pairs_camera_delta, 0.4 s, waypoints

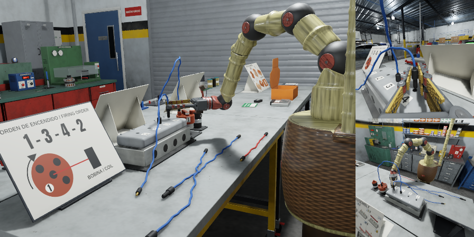R -37 -61 1582, -98 8 -18, -20 -21 96, 18. Base. Camera 480, -4 -97 -22

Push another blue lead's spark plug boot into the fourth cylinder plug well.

position x=-1 y=+0 z=-1 rotation rx=-0.1 ry=+0.0 rz=+0.0 grip=-18 | base forward=+0 left=+0 turn_left=+0.0
